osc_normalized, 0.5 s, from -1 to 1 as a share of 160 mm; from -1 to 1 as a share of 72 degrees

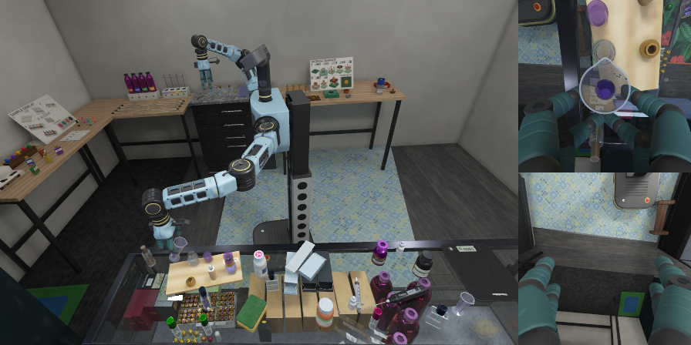R 353 -317 1336, 0 0 -100, 0 100 0, 112, tips 19 -66 131, 19 66 131, -19 66 131, -19 -66 131. L 486 575 1026, 0 0 -100, 9 100 0, 32, tips 19 25 130, 19 -24 131, -19 -6 130, -19 5 130. Base. Camera 161 1226 1786, -3 -81 -59, -99 9 -8

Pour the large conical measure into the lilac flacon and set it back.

[-0.003, 0.002, 0.001, 0.000, 0.000, 0.000, -1.00, 0.000, 0.000, 0.000, 0.000, 0.000, 0.000, 0.000, 0.000, 0.000, 0.000, 0.000, 0.000, 0.007, 0.000, -0.036, 0.000, 0.000, 0.000, 0.67, 0.000, 0.040, 0.014, 0.000, -0.075, 0.025, 0.000, -0.058, 0.033, 0.000, 0.067, 0.037, 0.000, 0.000, 0.000]
